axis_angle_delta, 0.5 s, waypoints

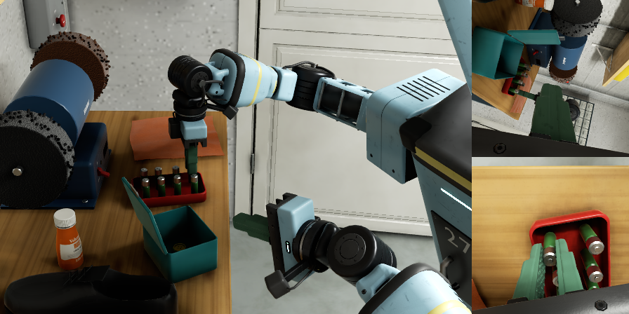R 378 -575 54, 1 0 -100, 23 97 0, 13. L 475 -164 200, 33 -92 -21, 7 -20 98, 0. Camera 854 516 758, -41 -76 -50, -89 46 2

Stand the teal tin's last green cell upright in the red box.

right position: 0.0 0.1 -0.9; rotation: -0.61 -0.78 0.14 0.1; gripper: 0.0
left position: 0.0 0.0 0.0; rotation: 0.35 -0.60 -0.72 0.7; gripper: 0.0
